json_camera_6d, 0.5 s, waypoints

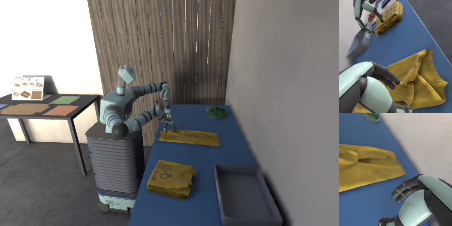R 6 131 1375, 3 91 42, 98 -11 18, 42, tips 13 12 104, 18 67 105, 3 67 105. L -14 47 1625, 1 87 49, -32 -46 83, 42, tips 12 -12 105, 18 -66 106, 3 -67 106. Base. Camera 848, -2 -91 -42
{"right": {"position": [0.006, 0.131, 1.375], "rotation": [-0.215, -0.401, 0.891, 0.976, -0.112, 0.185], "gripper": 0.042, "thumb": [0.013, 0.012, 0.104], "index": [0.018, 0.067, 0.105], "middle": [0.003, 0.067, 0.105]}, "left": {"position": [-0.014, 0.047, 1.625], "rotation": [-0.948, 0.165, -0.272, -0.318, -0.464, 0.827], "gripper": 0.042, "thumb": [0.012, -0.012, 0.105], "index": [0.018, -0.066, 0.106], "middle": [0.003, -0.067, 0.106]}, "base": [0.000, 0.000, 0.000]}

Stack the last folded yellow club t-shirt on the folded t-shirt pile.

{"right": {"position": [-0.032, 0.151, 1.470], "rotation": [-0.088, -0.413, 0.907, 0.995, -0.078, 0.061], "gripper": 0.042, "thumb": [0.013, 0.012, 0.104], "index": [0.018, 0.066, 0.105], "middle": [0.003, 0.067, 0.105]}, "left": {"position": [-0.019, 0.083, 1.643], "rotation": [-0.602, 0.357, -0.714, -0.798, -0.241, 0.552], "gripper": 0.042, "thumb": [0.012, -0.012, 0.105], "index": [0.018, -0.066, 0.105], "middle": [0.003, -0.067, 0.106]}, "base": [0.000, 0.000, 0.000]}
